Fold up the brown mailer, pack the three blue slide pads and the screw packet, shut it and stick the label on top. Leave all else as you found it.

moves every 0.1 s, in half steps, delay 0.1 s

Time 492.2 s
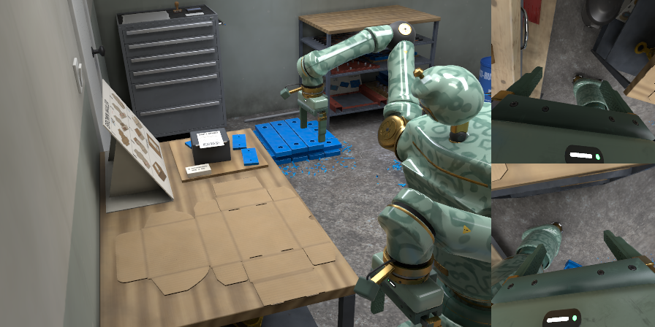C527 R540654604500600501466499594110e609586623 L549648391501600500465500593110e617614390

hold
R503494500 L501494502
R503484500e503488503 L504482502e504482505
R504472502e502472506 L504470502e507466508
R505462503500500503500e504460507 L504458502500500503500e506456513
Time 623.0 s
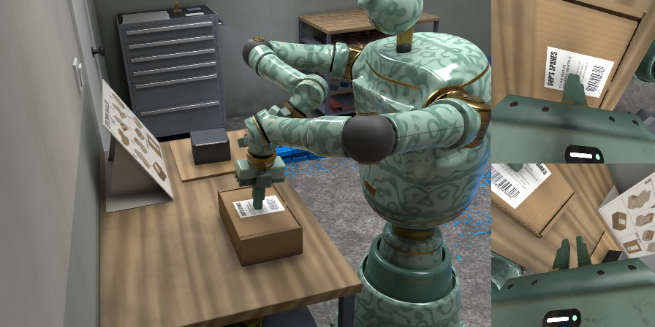C527 R496643551436577492426441533014e501590618 L495659508490599508596507526000e546588450

R492492518495510497500 L551488514
L553508513
L529522506
L510524502
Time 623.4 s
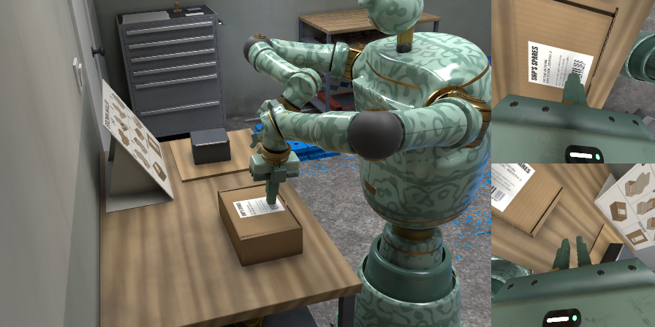C527 R494642555438578494427445540014e501590625 L504658510490599508596508526000e549585448

hold
L501508502
hold
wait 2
R500498500500500500540 L502472496502500499540
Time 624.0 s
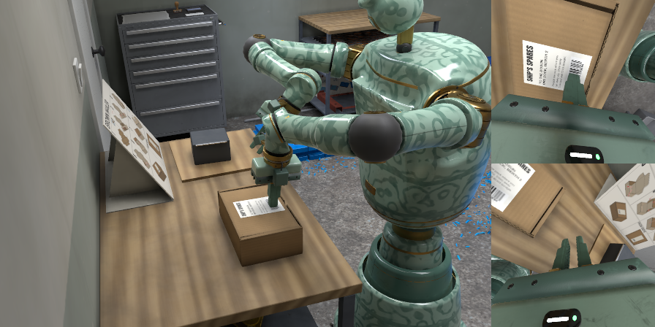C527 R494642555438578494427445540014e501590624 L504659510490599508596508526000e548586448

R500498500500500500540 L504438486500500500540
R503498500500500500540 L507436459500500500540
R503498500500500500510 L512456431500500500521
R502500499 L511468414
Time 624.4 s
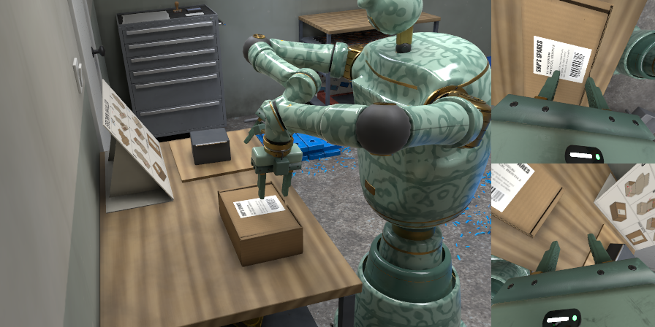C527 R494641555438578494427445540060e501590624 L505649504490599508596507526060e556581442

L511472409
L513472410499500498500
L515472410
L512474413
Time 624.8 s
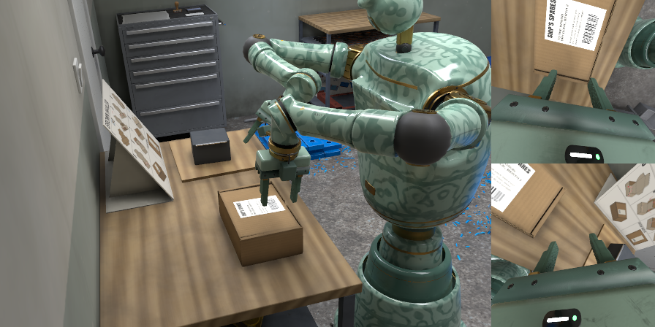C527 R494642555438578494427445540060e501590624 L508644487490599509596507526060e566581434

L512476421e546498477
L508484448
L503492476
hold
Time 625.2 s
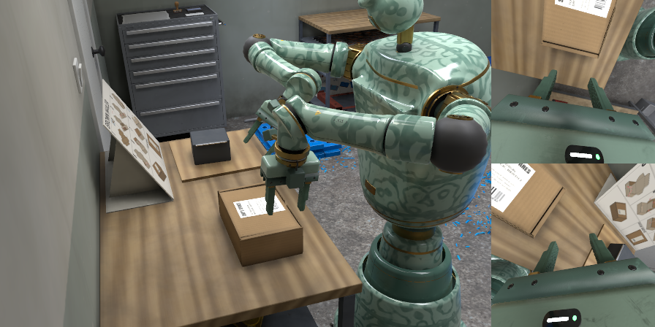C527 R494641555438578494427445540060e501590624 L510639471490599509596507526060e576582428

hold
hold
hold
hold
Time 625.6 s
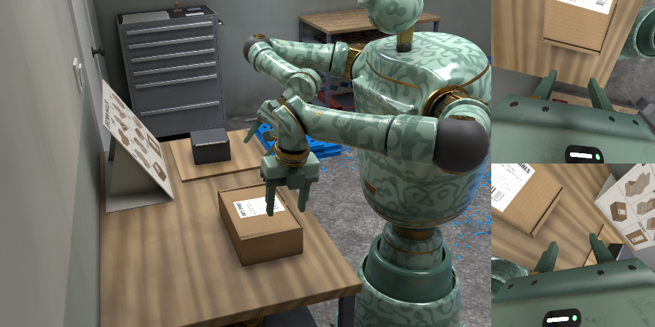C527 R494642555438578494427445540060e501590624 L510639470491599508596507526060e576582427

hold
hold
hold
hold
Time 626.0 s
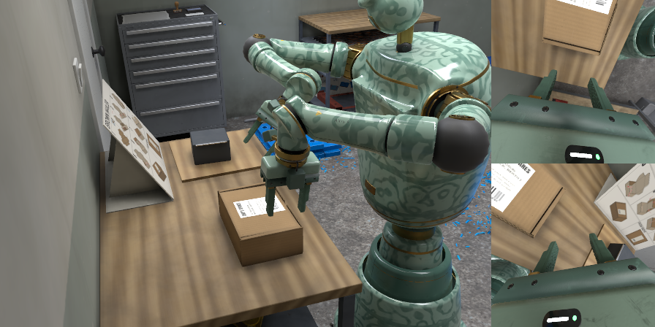C527 R494642555438578494427445540060e501590624 L510639470491599508596507526060e576582427

hold
hold
hold
hold
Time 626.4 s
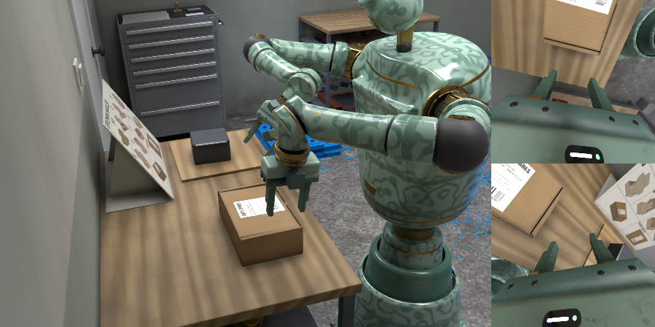C527 R494642555438578494427445540060e501590624 L510639470491599508596507526060e576582427

done
